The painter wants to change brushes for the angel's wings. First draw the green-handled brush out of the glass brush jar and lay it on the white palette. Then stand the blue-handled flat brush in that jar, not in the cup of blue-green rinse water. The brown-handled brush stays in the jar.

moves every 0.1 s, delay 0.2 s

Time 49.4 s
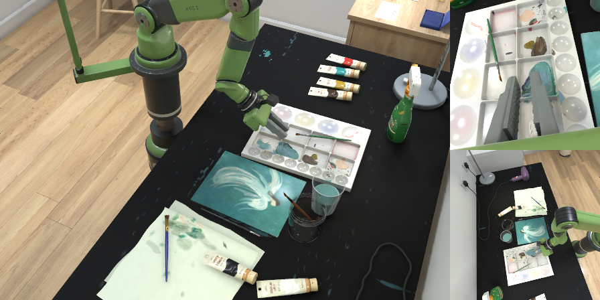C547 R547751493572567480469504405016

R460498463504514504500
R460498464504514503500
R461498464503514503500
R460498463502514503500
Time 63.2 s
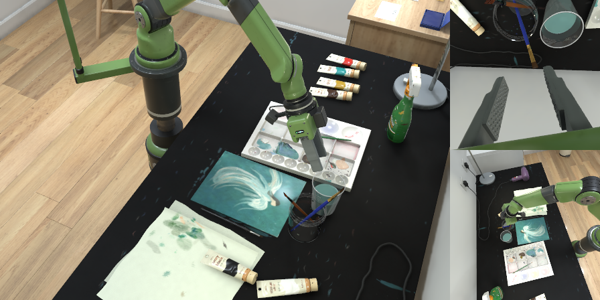C547 R557708431537586465531523592050

hold
hold
hold
hold
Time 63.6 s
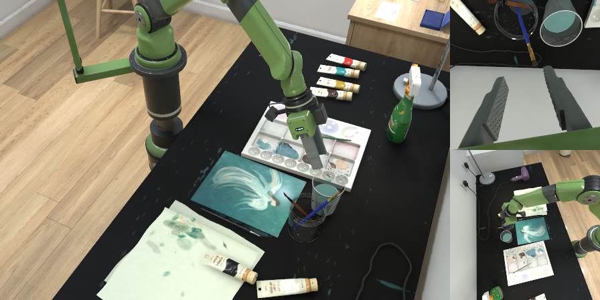C547 R557707431537586465531523592050

hold
hold
hold
hold
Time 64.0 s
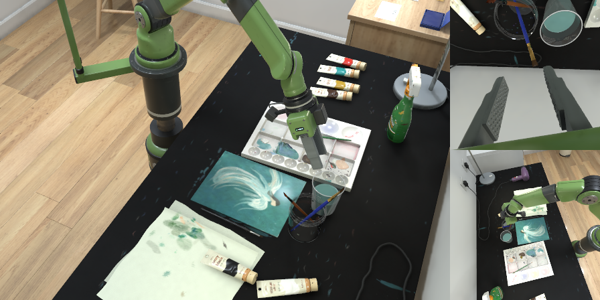C547 R557707431537586465531523592050

done
